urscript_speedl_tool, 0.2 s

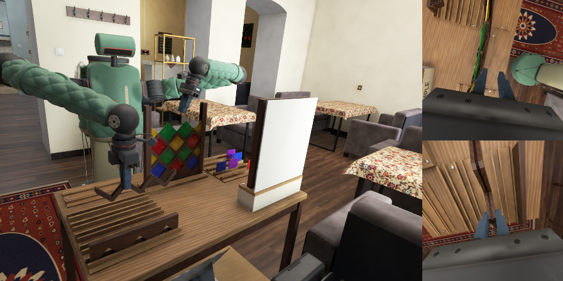R -237 391 711, 1 100 0, 63 -1 -78, 15. L -113 230 1139, -28 93 -23, -63 0 78, 24. Base. Camera 554, 2 31 95, 100 -8 0

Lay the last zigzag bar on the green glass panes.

speedl(in_tool([0.126, -0.098, -0.163, 0.00, 0.00, 0.00]), a=5) # right
rq_move(255) # right
speedl(in_tool([-0.210, 0.058, -0.055, 0.03, -0.13, 0.00]), a=5) # left
rq_move(199) # left
set_base([0.000, 0.000, 0.00])
